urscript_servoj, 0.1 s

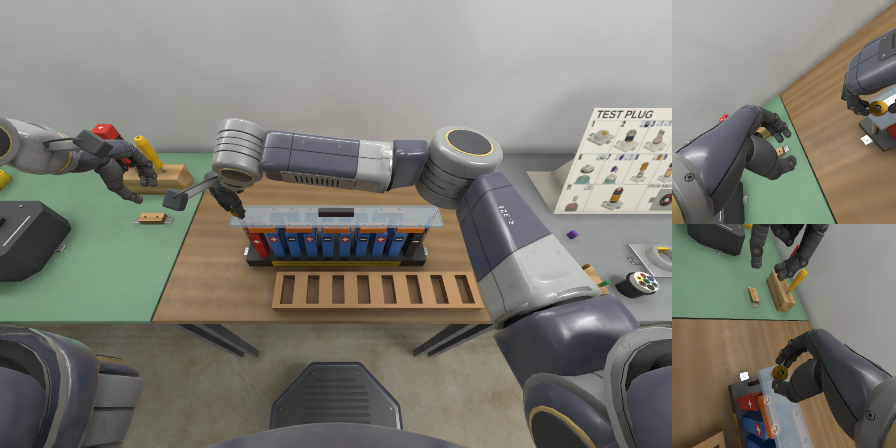R joints -11 87 -85 74 61 -66 43, 455 225 195, 0 0 -100, 69 72 1, 23, tips 14 26 125, 24 63 125, 7 65 126, -10 43 56, -22 42 51. L joints 90 96 -77 107 87 -65 20, 450 383 262, 0 0 -100, -100 0 0, 29, tips 14 -25 124, 24 -69 125, 6 -69 125, -10 -40 66, -21 -39 60. Torso joints 575. Base. Head 0 54. Camera 106 2 626, 58 0 -81, 0 -100 0
servoj([-0.1986, 1.5242, -1.4790, 1.2915, 1.0671, -1.1454, 0.7578]) # right
rq_move(194) # right
set_thumb([0.014, 0.026, 0.125]) # right
set_index([0.024, 0.063, 0.125]) # right
set_middle([0.007, 0.065, 0.126]) # right
set_ring([-0.010, 0.043, 0.056]) # right
set_little([-0.022, 0.042, 0.051]) # right
servoj([1.5729, 1.6711, -1.3492, 1.8725, 1.5210, -1.1402, 0.3547]) # left
rq_move(178) # left
set_thumb([0.014, -0.025, 0.124]) # left
set_index([0.024, -0.069, 0.125]) # left
set_middle([0.006, -0.069, 0.125]) # left
set_ring([-0.010, -0.040, 0.066]) # left
set_little([-0.021, -0.039, 0.060]) # left
set_torso([0.575])
set_base([0.000, 0.000, 0.0000])
set_head([-0.0014, 0.9489])

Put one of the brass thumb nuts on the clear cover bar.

servoj([-0.1990, 1.5257, -1.4780, 1.2919, 1.0684, -1.1476, 0.7579]) # right
rq_move(175) # right
set_thumb([0.014, 0.022, 0.125]) # right
set_index([0.024, 0.068, 0.125]) # right
set_middle([0.007, 0.069, 0.126]) # right
set_ring([-0.011, 0.043, 0.055]) # right
rq_move(177) # left
set_thumb([0.015, -0.024, 0.124]) # left
set_base([0.000, 0.000, 0.0001])
